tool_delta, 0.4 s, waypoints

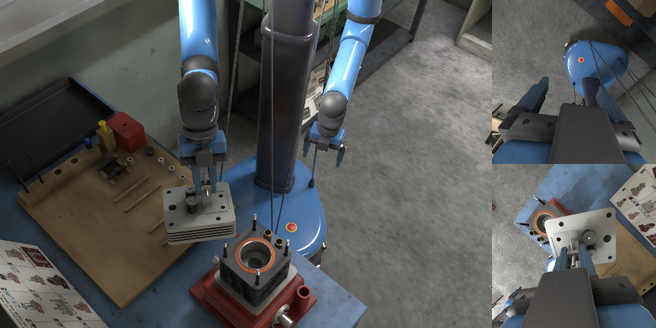R -70 877 644, 4 95 -32, -99 -1 -16, 22. L 260 1196 996, 0 100 0, -93 0 36, 94. Base. Camera 2040, 2 78 63, 100 -2 0

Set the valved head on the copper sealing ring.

R547420497511488453478 L499500500500500500500 B500500500
